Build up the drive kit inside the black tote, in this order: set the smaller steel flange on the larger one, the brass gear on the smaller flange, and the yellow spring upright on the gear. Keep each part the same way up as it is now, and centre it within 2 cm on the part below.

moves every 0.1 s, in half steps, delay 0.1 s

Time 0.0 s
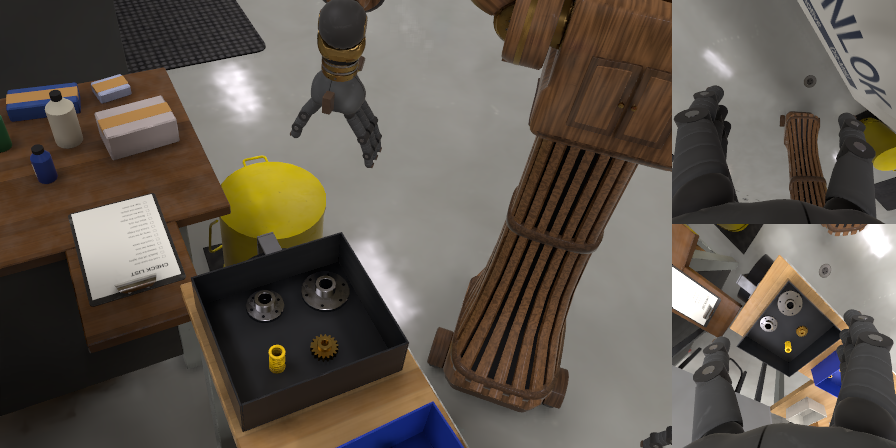C547 R511686477500600500593500464126t500425645i523574647m500574647r477574647e531607557 L659745358500600500407500536126t500576645i523426647m500426647r477426647e689708436

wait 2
R499500502
R495502504500498500500
R492504507
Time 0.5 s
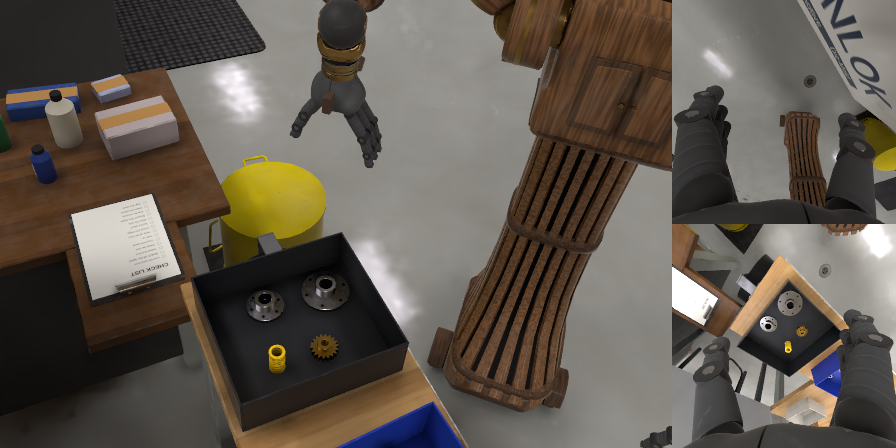C547 R511687477500600500594500465126t500425645i523574647m500574647r477574647e531607558 L659746358500600500407500536126t500576645i523426647m500426647r477426647e689708436

R489506508498498499500
R487508511497496501500
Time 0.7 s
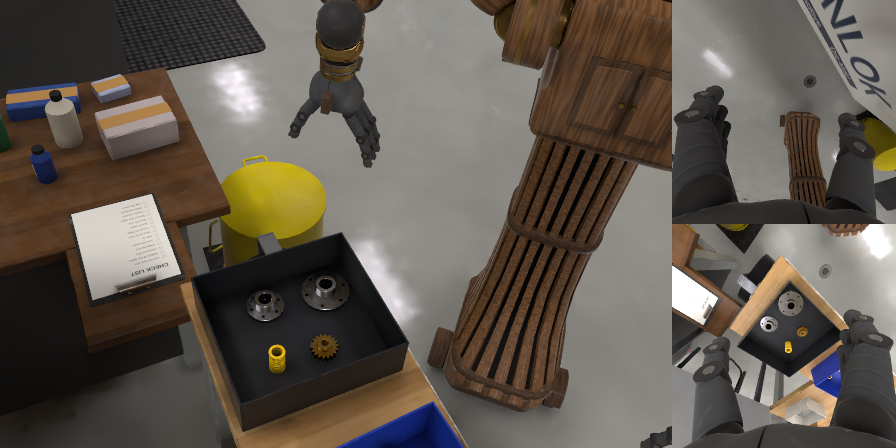C547 R509687478500600499594499466126t500425645i523574647m500574647r477574647e530609559 L659746358500600500407500536126t500576645i523426647m500426647r477426647e689708436

R486510513499496502500
R484512514500494500500
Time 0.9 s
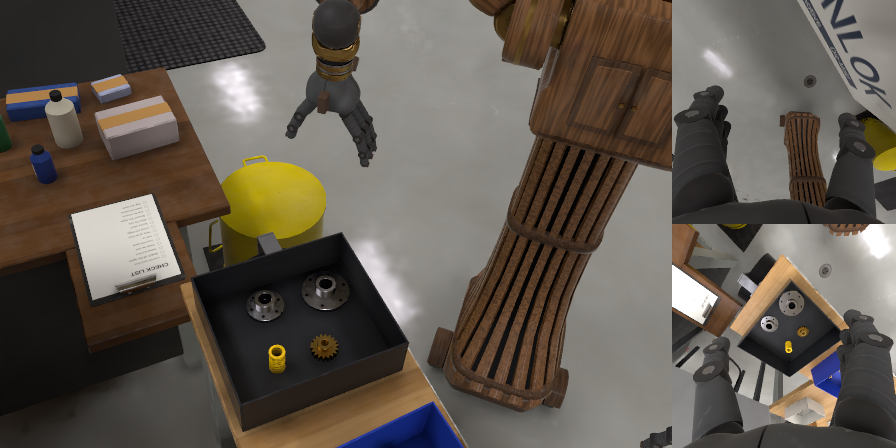C547 R508689479500600499595500467126t500425645i523574647m500574647r477574647e528613562 L659745358500600500407500536126t500576645i523426647m500426647r477426647e689708436

R481516515498494499500 L502498501
R479520514497494501500
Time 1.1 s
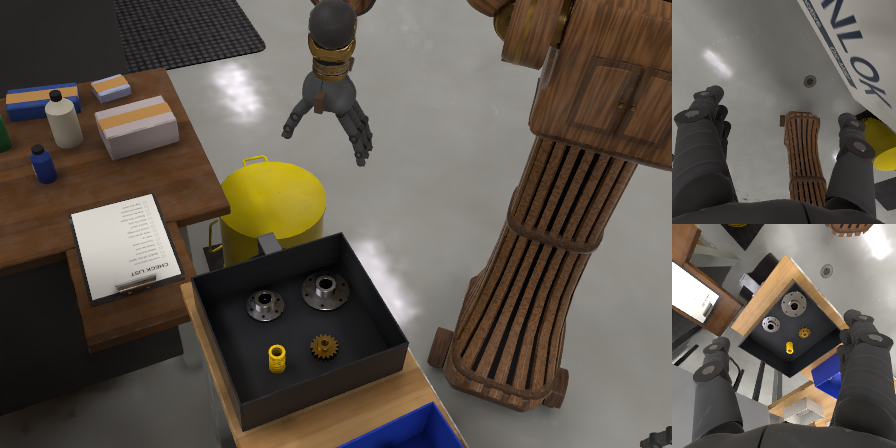C547 R506690481500600498595499470126t500425645i523574647m500574647r477574647e526618564 L660745358500600500407500536126t500576645i523426647m500426647r477426647e689708436

R479522514497494501500
R479526514497492501500
